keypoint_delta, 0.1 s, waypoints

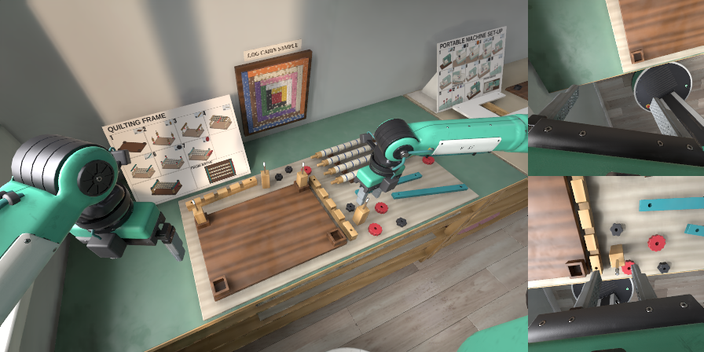R 267 569 415, -1 100 1, 91 1 42, 46. L -227 395 185, -1 100 0, 100 0 -6, 110. Base. Camera 709, -4 75 67, 100 5 0

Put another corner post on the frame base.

R502549501500500500500500499 L500500499501500502501499501 B500500500
